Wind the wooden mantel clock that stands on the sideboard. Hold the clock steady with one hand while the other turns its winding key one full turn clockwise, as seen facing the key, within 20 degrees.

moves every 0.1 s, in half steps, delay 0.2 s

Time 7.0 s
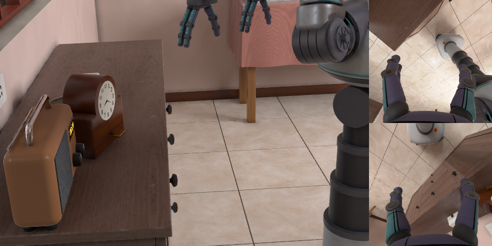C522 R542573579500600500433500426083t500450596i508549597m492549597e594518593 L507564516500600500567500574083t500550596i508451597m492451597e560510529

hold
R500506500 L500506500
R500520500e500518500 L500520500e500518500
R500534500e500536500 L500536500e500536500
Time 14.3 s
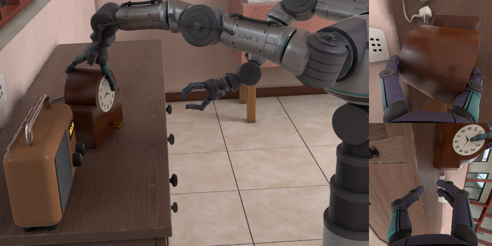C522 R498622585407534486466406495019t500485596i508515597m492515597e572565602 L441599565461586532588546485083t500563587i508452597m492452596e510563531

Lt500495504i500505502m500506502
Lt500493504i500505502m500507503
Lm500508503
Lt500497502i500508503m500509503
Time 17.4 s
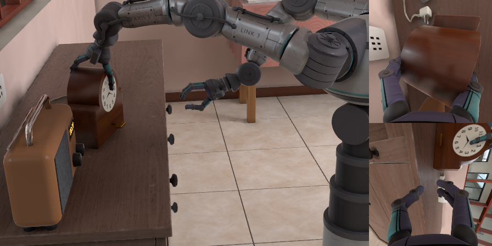C522 R498622585407534486466406495019t500485596i508515597m492515597e572565602 L443598566459586531588546488083t500555592i508458597m492458596e512557533

L550502523500486498500
L552502523500486498500t500481506i500532499m500533499
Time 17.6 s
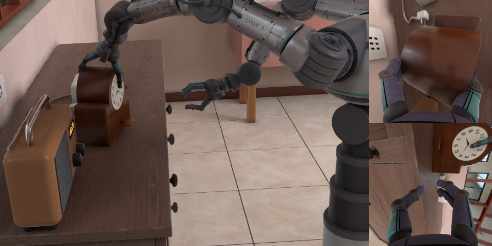C522 R498622585407534486466406495019t500485596i508515597m492515597e572565602 L448598568458586529588546493083t500555592i508459597m492458596e517551536

L552502523500486500500
L550502525500486500500
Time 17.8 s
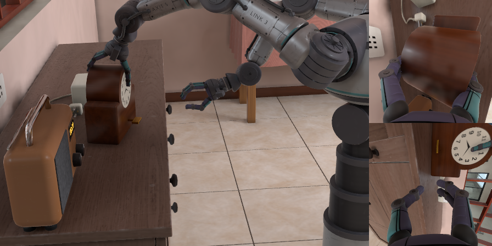C522 R498622585407534486466406495019t500485596i508515597m492515597e572565602 L453598571456586526589546498083t500555592i508459597m492458596e523545540

L546502529500486498500e545494537
L542504535500486498500
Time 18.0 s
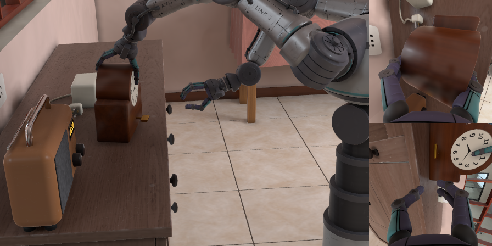C522 R498622585407534486466406495019t500485596i508515597m492515597e572565602 L458598573454586524589546503083t500555592i508459597m492458596e527543543

L535504538500488498500
L524504536500488500500
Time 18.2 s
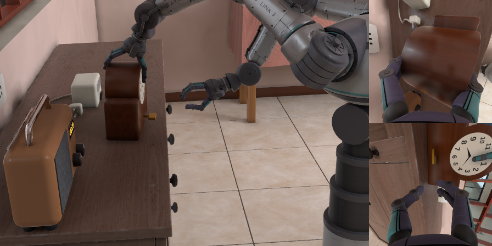C522 R498622585407534486466406495019t500485596i508515597m492515597e572565602 L462598576454586522588546507083t500555592i508459597m492459596e532543547

L514504529498490500500
L507504522498492500500
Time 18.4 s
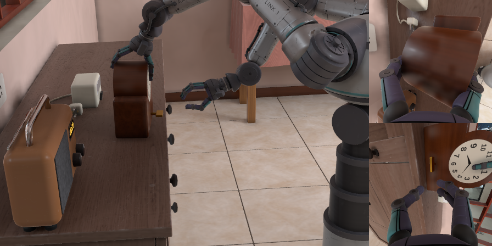C522 R498622585407534486466406495019t500485596i508515597m492515597e572565602 L465598579453586520588546511083t500556592i508460597m492459597e534544550

L503504514500494500500
L501504510
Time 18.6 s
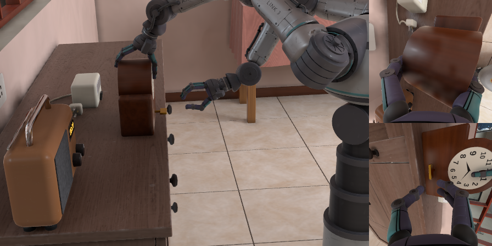C522 R498622585407534486466406495019t500485596i508515597m492515597e572565602 L466598581452586518588546513083t500556591i508460597m492460597e534545551

hold
hold
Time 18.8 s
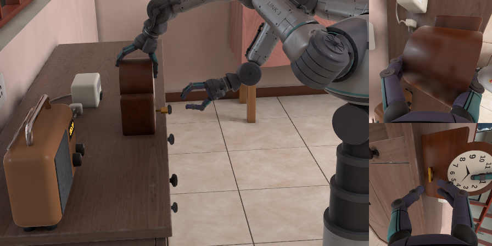C522 R498622585407534486466406495019t500485596i508515597m492515597e572565602 L466598582452586517588546515083t500556591i508460597m492460597e535546552

hold
R492506499 L500502506t500490505i500516502m500516502
